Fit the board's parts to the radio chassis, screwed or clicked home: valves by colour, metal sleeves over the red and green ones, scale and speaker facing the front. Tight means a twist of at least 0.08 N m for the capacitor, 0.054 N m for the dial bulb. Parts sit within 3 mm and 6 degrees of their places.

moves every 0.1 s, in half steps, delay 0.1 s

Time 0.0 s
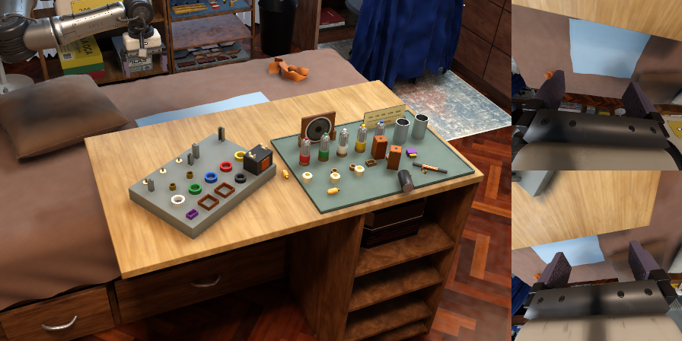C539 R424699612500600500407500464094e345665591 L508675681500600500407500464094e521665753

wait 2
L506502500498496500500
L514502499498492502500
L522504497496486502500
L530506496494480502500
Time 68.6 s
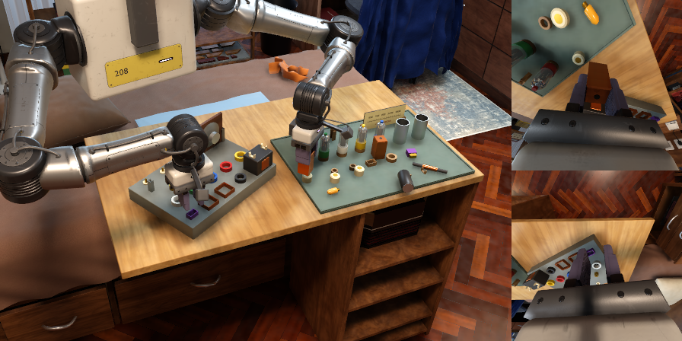C539 R465716489500600500416500445025e387672464 L533730551500600500453500412031e563682627

R463484396500460500500 L393498457500510500500
R459484396500460500500e445472493 L393498457500510502500
R456482399500460500500 L393496457500510502500
R456484399498460500500 L395496456500510500500
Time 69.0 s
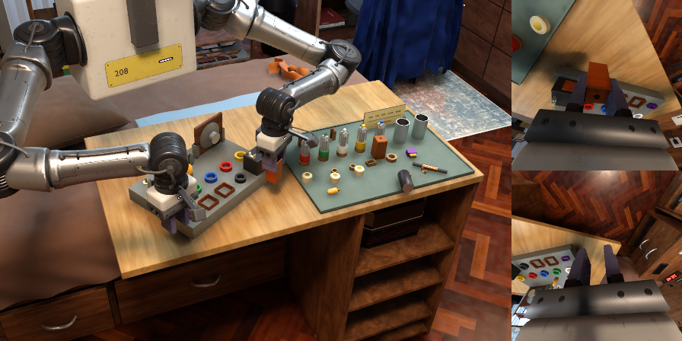C539 R457713468500600501435501424025e376667463 L511730543500600500446500416031e559691608

R464490410498462500500 L395496456500510500500e461514388
R473500422500466500500e482504501 L395498456500510502500e459498386
R484508437500474500500 L397502456500510502500e457486388
R491514450500482500500 L403508460500508500500e452490399
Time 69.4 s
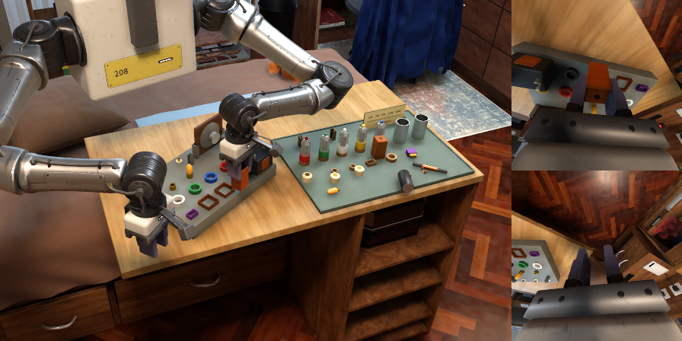C539 R450711449500600500457500410025e369664463 L489729534500600500440500420031e551695586

R496510472498490500500 L422512469500506500500e455500425
L449514479500504502500
L475510492
hold
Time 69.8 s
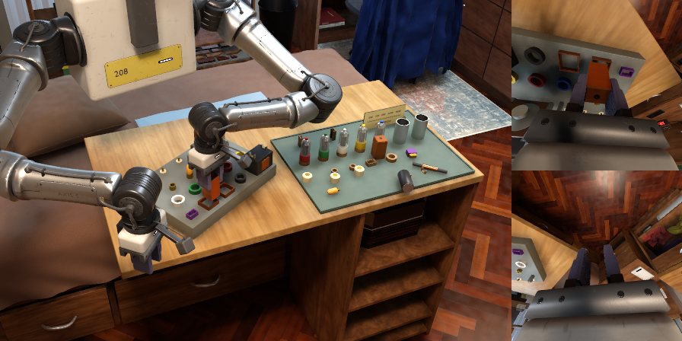C539 R448713442500600500465500406025e369665463 L472732527500600501437500422031e541695570

hold
hold
L500508498
L498516498
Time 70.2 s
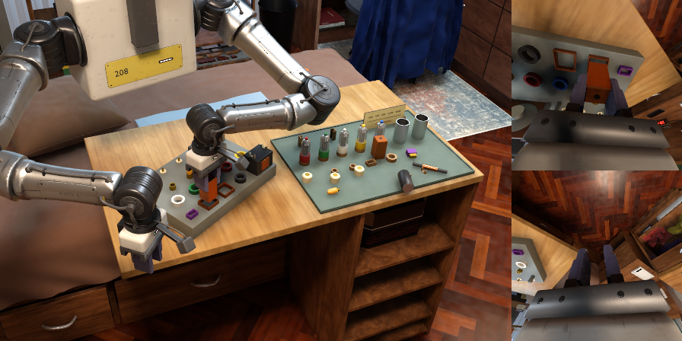C539 R448713442500600500465500406025e369665463 L471732527499600501437500423031e541696569

L498520500
L500518500
L502518500
L502518500
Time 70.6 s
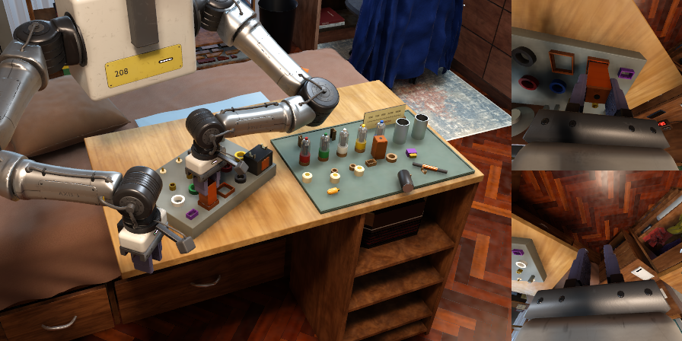C539 R448713442500600500465500406025e369665463 L471735527499600501437500423031e540697570

L500520500
L500520500
hold
L500516500
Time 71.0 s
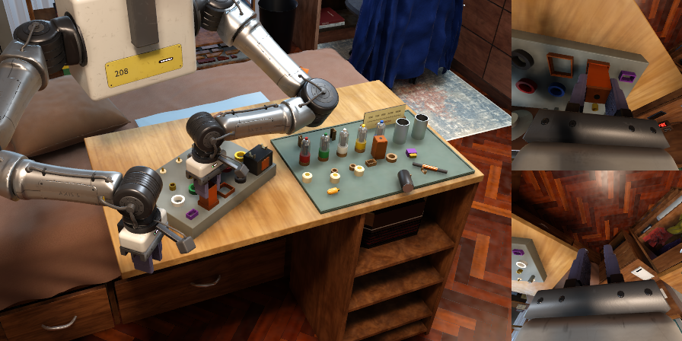C539 R448713442500600500465500406025e369665463 L471737527499600500437500423031e540698570

hold
L500516500500500500500
L500514500
L500510500
L500504500500500500511
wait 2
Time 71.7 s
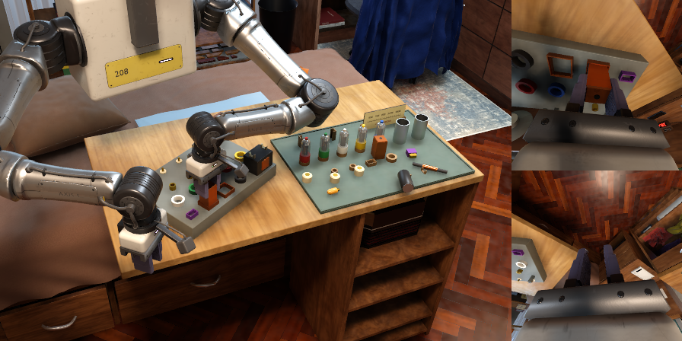C539 R448713442500600500465500406025e369665463 L471737527499600500437499423031e540698571

hold
hold
hold
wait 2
L500476500
